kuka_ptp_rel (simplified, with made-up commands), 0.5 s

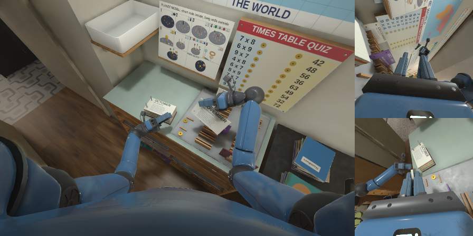R joints 6 16 107 60 -102 151, 539 -77 259, 18 83 -53, 79 -44 -42, 8. L joints 10 6 62 -62 86 -48, 516 90 158, 37 -83 41, -50 20 84, 31. Torso joints 710. Base. Camera 100 6 821, 52 4 -85, 8 -100 0

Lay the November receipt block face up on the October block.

R: PTP_REL {A1 -8.20, A2 1.72, A3 -4.47, A4 4.43, A5 8.58, A6 10.40}
R: GRIP(0.4)
L: PTP_REL {A1 -9.01, A2 6.37, A3 -4.30, A4 4.68, A5 9.38, A6 -11.89}
